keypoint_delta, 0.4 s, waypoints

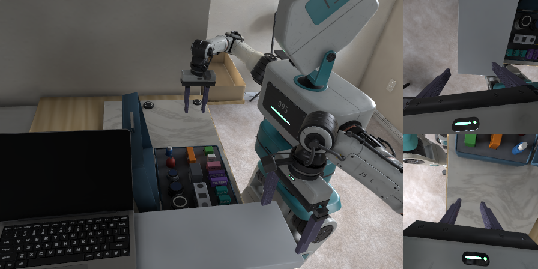R 46 755 1154, -1 100 -1, -98 -1 -19, 58. L 245 603 485, 0 100 0, -41 0 91, 128. Base. Camera 1749, 6 61 79, 100 -10 0

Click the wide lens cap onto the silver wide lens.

R511509648501499502501500502 L500500500500500500500499500 B500500500
